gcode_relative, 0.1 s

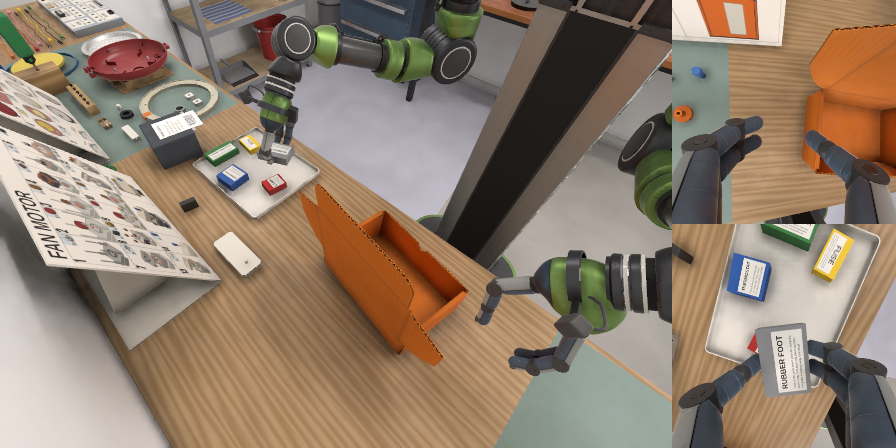R 461 -379 898, 8 -15 -98, -88 -48 0, 44, tips 0 -30 145, 12 31 147, -12 31 147. L 490 204 956, 41 -16 -90, -10 -99 13, 46, tips 0 32 145, 12 -31 147, -12 -32 147. Base. Camera 751 143 1391, -41 -43 -80, -74 68 1

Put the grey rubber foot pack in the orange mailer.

T1 G91 G1 X-4.2 Y23.6 Z2.9 A-0.1 B0.0 C2.7 S29.5
T2 G91 G1 X-0.3 Y0.3 Z0.1 A0.0 B0.0 C0.0 S46.4
